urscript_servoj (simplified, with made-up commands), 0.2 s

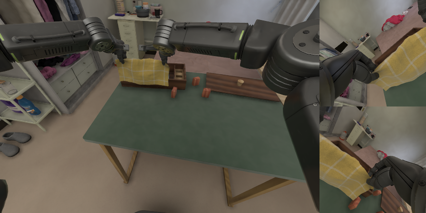R joints 112 5 -109 70 66 -61 76, 673 39 204, 26 0 -97, 97 1 26, 0, tips 14 29 104, 19 46 105, 5 37 105, -9 35 48, -18 34 44. L joints 118 43 -116 89 67 -49 60, 671 220 204, 26 0 -97, -97 -1 -26, 0, tips 13 -28 104, 19 -40 104, 6 -39 105, -8 -36 48, -18 -34 44. Torso joints 569. Base. Camera 135 9 480, 69 6 -72, 9 -100 0
right: servoj([1.9577, 0.0942, -1.9068, 1.2253, 1.1515, -1.0650, 1.3265])
right: rq_move(255)
right: set_thumb([0.014, 0.029, 0.104])
right: set_index([0.019, 0.046, 0.105])
right: set_middle([0.005, 0.037, 0.105])
right: set_ring([-0.009, 0.035, 0.048])
right: set_little([-0.018, 0.034, 0.044])
left: servoj([2.0599, 0.7481, -2.0303, 1.5617, 1.1623, -0.8616, 1.0526])
left: rq_move(255)
left: set_thumb([0.013, -0.028, 0.104])
left: set_index([0.019, -0.040, 0.104])
left: set_middle([0.006, -0.039, 0.105])
left: set_ring([-0.008, -0.036, 0.048])
left: set_little([-0.018, -0.034, 0.044])
set_torso([0.569])
set_base([0.000, 0.000, 0.0000])

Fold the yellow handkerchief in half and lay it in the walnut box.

right: servoj([1.9546, 0.0931, -1.9074, 1.2199, 1.1516, -1.0624, 1.3233])
right: set_thumb([0.013, 0.032, 0.103])
right: set_middle([0.005, 0.035, 0.104])
right: set_ring([-0.009, 0.036, 0.048])
left: servoj([2.0573, 0.7452, -2.0303, 1.5564, 1.1642, -0.8599, 1.0503])
left: set_thumb([0.013, -0.034, 0.102])
left: set_index([0.019, -0.036, 0.103])
left: set_middle([0.005, -0.035, 0.103])
left: set_ring([-0.008, -0.035, 0.048])
set_base([0.003, 0.000, 0.0000])
